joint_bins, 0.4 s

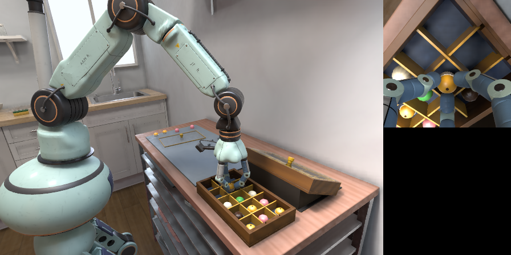R joints 41 38 97 8 39 -61, 374 -350 49, -1 0 -100, 97 23 -1, 18, tips 0 -17 146, 15 8 147, -15 9 146. Torso joints 279. Base. Camera 28 -789 425, 44 84 -32, 87 -48 -8

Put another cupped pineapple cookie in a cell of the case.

128 129 128 128 127 128 7 128 126 129 132 130 130 124 130 130 128 128 128 128
